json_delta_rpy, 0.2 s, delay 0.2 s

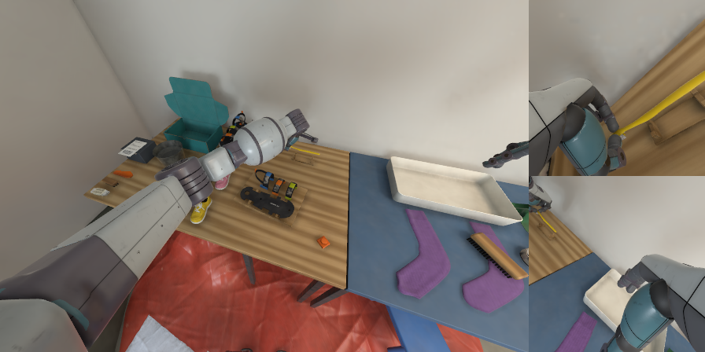R 491 -592 329, 0 0 -100, 100 0 0, 119, tips 21 -14 152, 30 130 154, 6 130 155. L 925 -81 70, 10 25 -96, -97 24 -3, 0, tips 24 -45 132, 28 -71 135, 8 -54 80. Base. Head 3 49. Camera 196 3 658, 66 3 -75, 5 -100 0

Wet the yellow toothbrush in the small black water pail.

{"left": {"position": {"x": -2.2, "y": 32.5, "z": 34.0}, "rotation": {"roll": -1.2, "pitch": 0.6, "yaw": 0.4}}}
